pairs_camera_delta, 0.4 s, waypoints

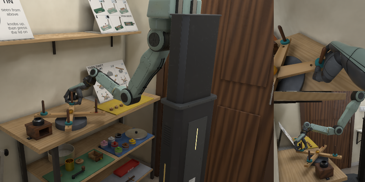R -433 91 1683, -19 98 -9, -92 -14 37, 20, tips 23 29 129, 23 83 131, 8 53 82, -14 49 73. Base. Camera 1504, 2 -95 -30

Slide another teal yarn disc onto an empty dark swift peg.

position x=+0 y=+0 z=+0 grip=+11 thumb thumb_x=-1 thumb_y=-8 thumb_z=+2 index index_x=-1 index_y=+9 index_z=+0 middle middle_x=+0 middle_y=+0 middle_z=+2 ring ring_x=+0 ring_y=+0 ring_z=+2 | base forward=+0 left=+0 turn_left=+0.0
